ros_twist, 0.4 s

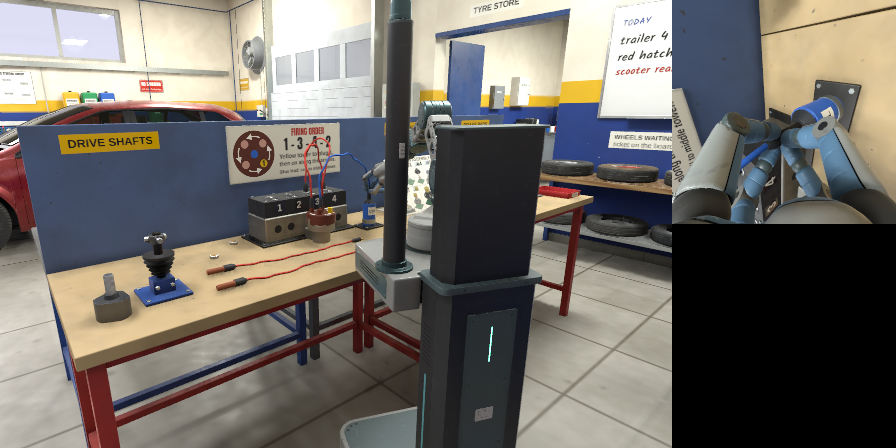R 782 -87 166, 62 32 -72, -77 43 -47, 8, tips 0 -19 155, 8 0 150, 0 8 150, -19 0 156. Base. Camera -920 536 500, 93 -25 -26, -27 -96 -1

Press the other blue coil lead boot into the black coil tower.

twist: {linear: {x: 0.007, y: -0.004, z: 0.045}, angular: {x: 0.02, y: -0.07, z: 0.01}}
gripper: {position: 0.000}
thumb: {thumb_x: 0.000, thumb_y: 0.000, thumb_z: 0.000}
index: {index_x: 0.000, index_y: 0.000, index_z: 0.000}
middle: {middle_x: 0.000, middle_y: 0.000, middle_z: 0.000}
ring: {ring_x: 0.000, ring_y: 0.000, ring_z: 0.000}
cmd_vel: {linear: {x: 0.000, y: 0.000}, angular: {z: 0.000}}
